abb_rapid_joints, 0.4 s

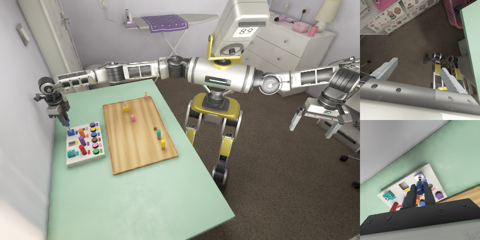R joints 78 68 -64 32 -105 94 -150, 393 -683 116, 0 0 -100, -93 -38 0, 19. L joints 20 110 6 120 120 -102 31, 282 372 297, 0 0 -100, 0 -100 0, 110. Torso joints 338. Base. Camera 901 56 781, -71 -21 -67, -30 95 3
T_ROB_R: MoveAbsJ [77.5,67.9,-64.1,31.5,-104.7,93.5,-149.9], vmax, fine, tool0;
T_ROB_R: g_MoveTo 18.6;
T_ROB_L: MoveAbsJ [19.9,110.2,5.6,120.3,120.3,-101.7,30.9], vmax, fine, tool0;
T_ROB_L: g_MoveTo 110.0;
Set_torso [338.5];
Set_base [0.0,0.0,0.0];

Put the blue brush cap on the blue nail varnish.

T_ROB_R: MoveAbsJ [76.3,67.5,-64.0,31.0,-104.1,92.4,-150.0], vmax, fine, tool0;
T_ROB_R: g_MoveTo 0.2;
T_ROB_L: MoveAbsJ [19.9,110.2,5.6,120.3,120.4,-101.7,30.9], vmax, fine, tool0;
